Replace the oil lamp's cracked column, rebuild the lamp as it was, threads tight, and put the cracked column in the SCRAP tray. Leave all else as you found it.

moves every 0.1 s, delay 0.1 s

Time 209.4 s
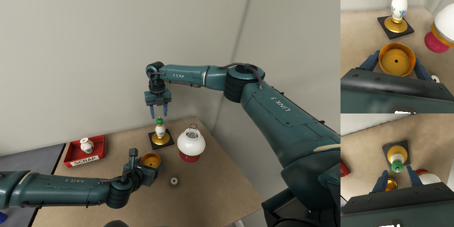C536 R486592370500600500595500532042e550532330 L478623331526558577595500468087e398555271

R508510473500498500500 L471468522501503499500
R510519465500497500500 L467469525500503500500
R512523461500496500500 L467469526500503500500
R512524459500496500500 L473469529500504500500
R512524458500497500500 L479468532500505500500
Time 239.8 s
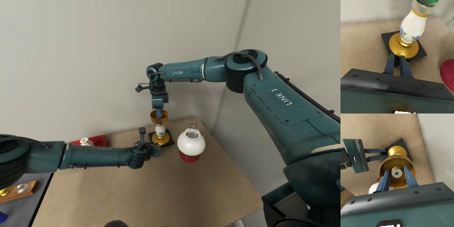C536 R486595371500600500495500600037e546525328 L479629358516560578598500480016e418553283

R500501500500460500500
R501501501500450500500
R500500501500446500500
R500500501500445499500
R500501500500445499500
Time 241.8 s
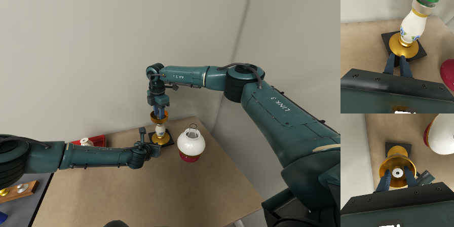C536 R486595371500600501569500427037e548534330 L479629358516560578598500480016e418553283

R500501500499445500500
R500500500500445500500e499500501
R500500501500445500500
R500500501500447500500
R500501500500452499500
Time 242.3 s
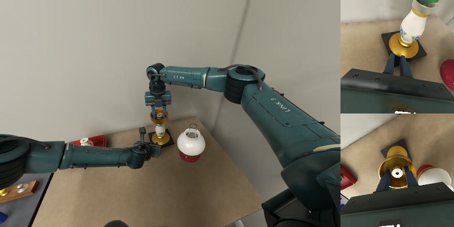C536 R486595371500600500597500522037e549535330 L479629358516560578598500480016e418553283

R500501500500471499500
R500501500500490500500
hold
hold
R499500500499500500479
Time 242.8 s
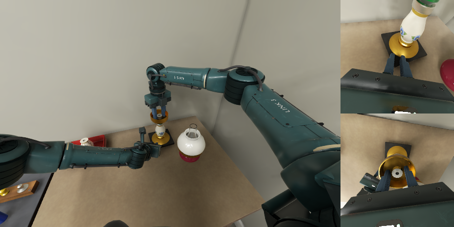C536 R486595371500600501577500563037e549536330 L479629358516560578598500480016e418553283

hold
hold
R500501500
R500501500500503500500
R500501500500514500500
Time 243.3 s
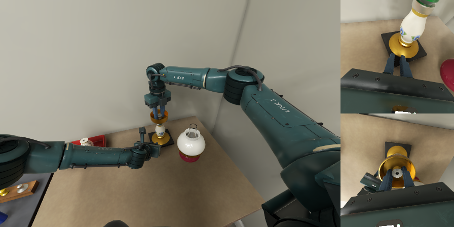C536 R486595371500600500577500563027e549536330 L479629358516560578598500480016e418553283

R500501500500526500500
R499501500500540500500
R499501500501550500500e500494499
R499501501501554500500
R499501501500555500500
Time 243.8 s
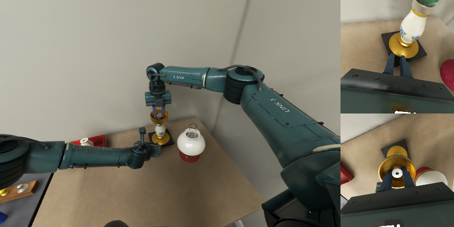C536 R486595371500600500599500511026e549535330 L479629358516560578598500480016e418553283

R499501501500555500500
R499501501500555500500
R499501501500556500500
R499501501501556500500
R499501501501555500500
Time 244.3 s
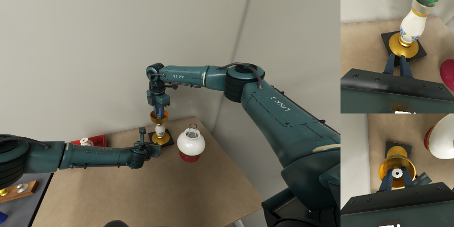C536 R486595371500600500559500419026e548534330 L479629358516560578598500480016e418553283

R499501501501555500500
R499501501501555501500e499494500
R500501501501555501500
R500501502501555500500
R500501502501556500500
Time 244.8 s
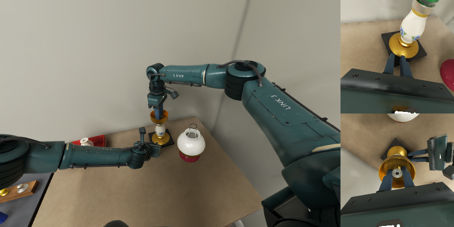C536 R486595371500600500461500408026e548532330 L479629358516560578598500480016e418553283

R500501501501556500500
R500501501501555500500
R500501501501555500500
R500501501501555500500
R500501501500555500500e498492498
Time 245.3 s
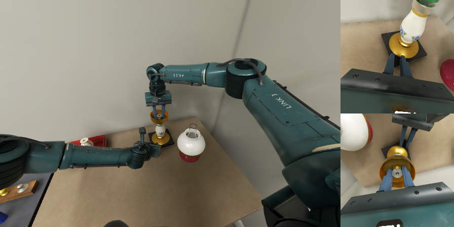C536 R486595371500600500400500498026e548530329 L479629358516560578598500480016e418553283

R500501501500556500500
R500501501500556500500
R500501501500554500500
R500501501500546500500
R500501501500535500500
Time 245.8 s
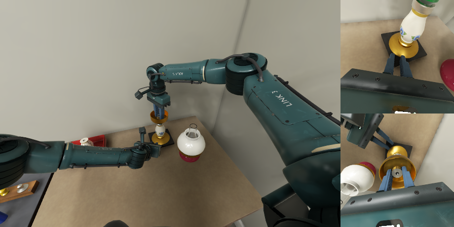C536 R486595371500600500438500579027e547527329 L479629358516560578598500480016e418553283

R500501501500520500500
hold
hold
R500500501500501500514
hold
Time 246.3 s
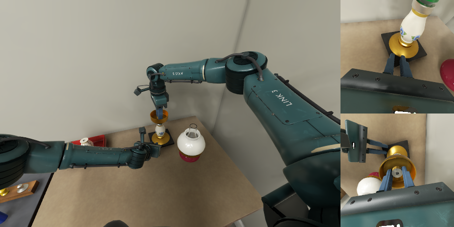C536 R486595371500600500466500594027e547527329 L479629358516560578598500480016e418553283

hold
R500501500
R500499500 L500503498
R500490500 L499497494499501500500
R501479500 L500490488500502500540
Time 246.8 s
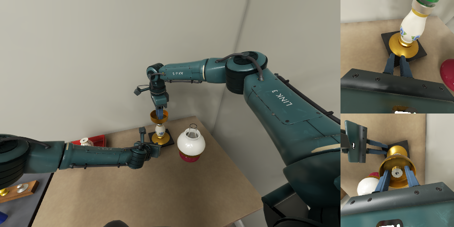C536 R486595371500600500467500594041e547526328 L480629357516561578598500480016e417552282

R507473498 L506487479502504499540
R516472497 L513491471505507498540
R530478496 L522498467508510496540
R542485494 L530504465510512495540
R549489493 L537506469511513495540
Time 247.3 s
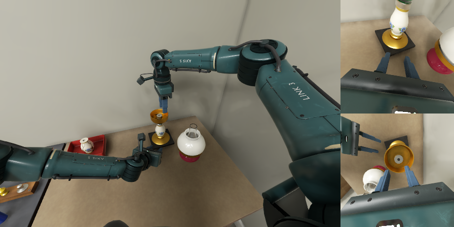C536 R494582370500600500467500594041e555520327 L485625345526554580595498469044e411554280

R551488492 L541505474511514496540
R552488492 L544505481510514496540
R552489492 L544505486509513496539e519524500
R551489492 L536504491507510496500e518518500
R548489493 L525503495505507497500e513514499
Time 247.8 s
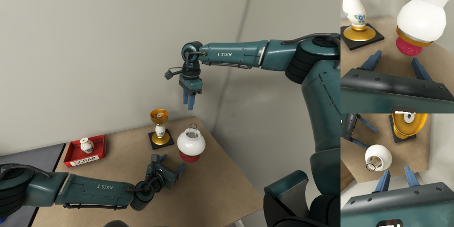C536 R524575366500600501467499594041e586517318 L510628332552534578583499445093e418571277

R537492494 L512502498503503499500e507507500
R525495496
R513497498
hold
L500500500
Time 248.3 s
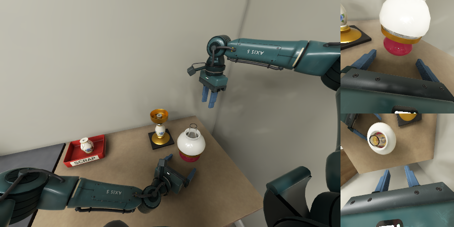C536 R539571363500600500467499594041e595519313 L514629331556531577581500441110e420573277

hold
hold
L504500506
L510500514
L515500520
L517500523
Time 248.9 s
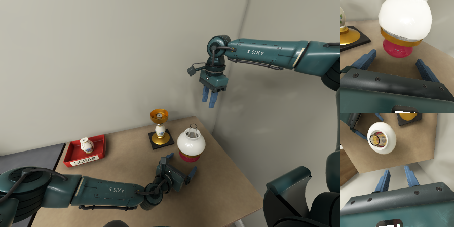C536 R539571363500600500467500594041e595519313 L516629334556531577581500441110e422573278

L516500522
L514500520
L511500515
L507500510
L503500505
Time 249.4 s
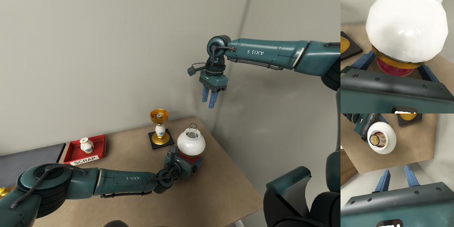C536 R539572363500600500467500594041e595519313 L525629346556531577581500441110e433574281

hold
L500500499
L500500499500500500480
hold
hold
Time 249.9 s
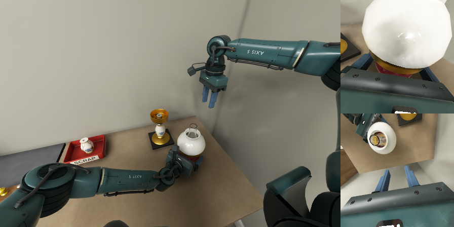C536 R539571363500600500467500594041e595519313 L525629346556531577581500442102e434574281

hold
hold
hold
L500490500
L499478500
L495461505501499500500
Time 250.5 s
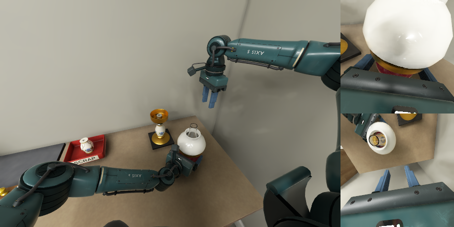C536 R539572363500600500467500594041e595519313 L525627346556532577581500441102e433573281

L490451507501497499500e488461510
L486447511501495499500
L483448513501494500500
L482449514501494500500
L481449514501494500500
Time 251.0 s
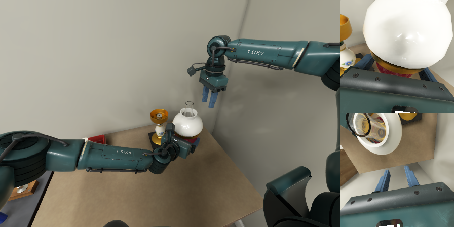C536 R539572363500600500467500594041e595519313 L517599352549532581586500449102e426549285

L479451515501494499500
L476455517501494499500
L469463522501493500500
L463473527501492500500
L460487529501492500500
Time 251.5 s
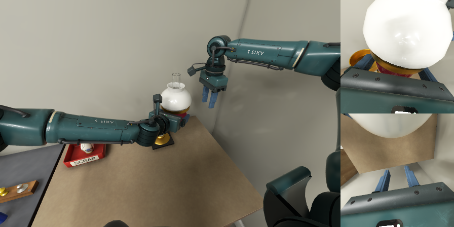C536 R539572363500600500467500594041e595519313 L504579361539531587591500459102e421534284

L461499528501493500500
L470506522501495499500
L479507514500497499500
L490503506500498500500
hold
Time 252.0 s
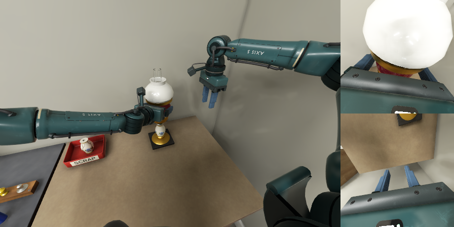C536 R539572363500600500467500594041e595519313 L488581373531532590595499468102e415534282

hold
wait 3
L501498499501500500500
hold
L500498499
L500497499
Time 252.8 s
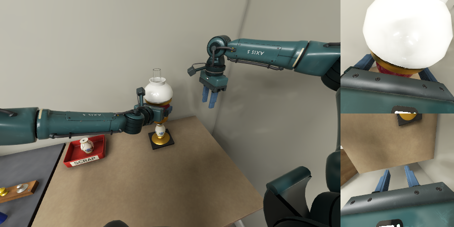C536 R539572363500600500467500594041e595519313 L488581373530531590595500468102e415534282

hold
hold
L500503499
L499508499
L499511499e502508502
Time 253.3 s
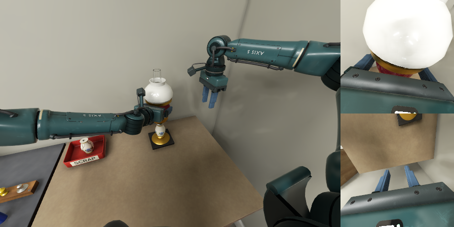C536 R539572363500600500467500594041e595519313 L488582373530531590595500468102e415535282

L499510500
L501509499
L500506499
L500502499
hold
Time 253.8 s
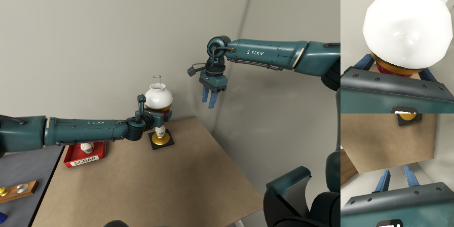C536 R539572363500600500467500594041e595519313 L488587373530531590595500469102e416539282

hold
L500501500500500500510
hold
hold
hold
L499501495
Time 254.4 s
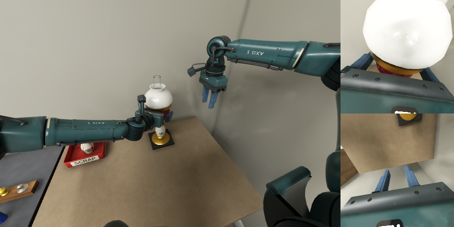C536 R539572363500600500467500594041e595519313 L488588373530531590595500469110e416540282

L496500488
L492500478
L489500468
L487500463
L487501462
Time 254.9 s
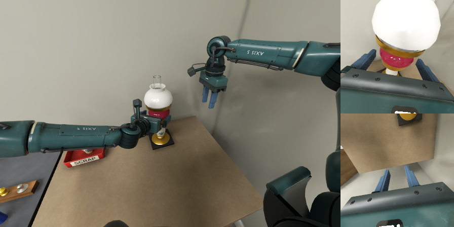C536 R539572363500600500467500594041e595519313 L485588364530531590595500469110e409539279

L489501467
L492501476
L495501486
L498501494
hold
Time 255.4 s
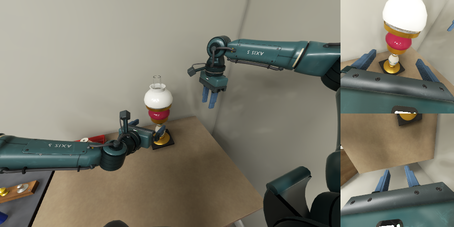C536 R539572363500600500467500594041e595519313 L479588348530531590595500469110e400539273

hold
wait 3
L500501501
hold
L500500500
hold
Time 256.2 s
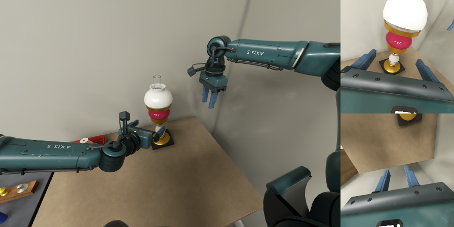C536 R539572363500600500467500594041e595519313 L479588348530531590595500469110e400539273

hold
hold
hold
hold
hold
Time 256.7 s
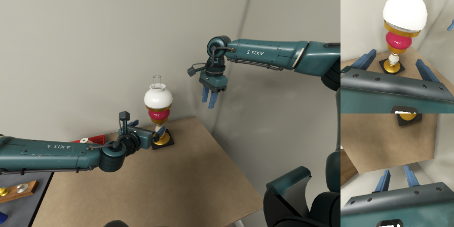C536 R539572363500600500467500594041e595519313 L479588348530531590595500469110e399539273

hold
hold
hold
hold
hold
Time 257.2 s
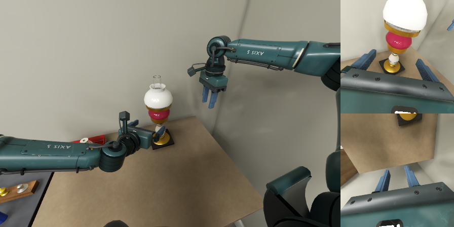C536 R539572363500600500467500594041e595519313 L479588348530531590595500469110e399539273

done
